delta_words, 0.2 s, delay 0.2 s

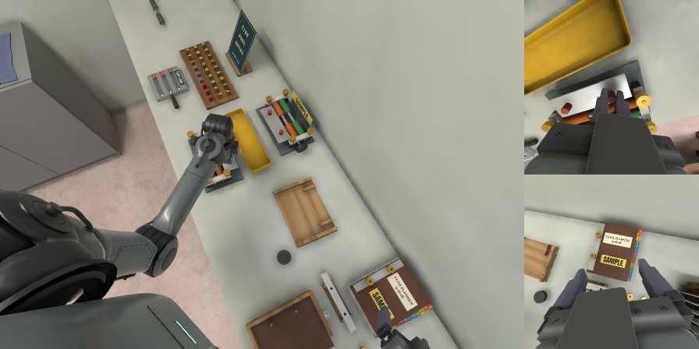R 338 700 -127, 38 82 43, 75 0 -66, 94. L -123 826 384, 0 100 0, -16 0 -99, 15. Base. Head 42 69. Camera 902, 0 93 36, 100 0 0

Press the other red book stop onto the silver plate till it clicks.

R right 0 L down 10 tipaway 0 close 15 B500500500
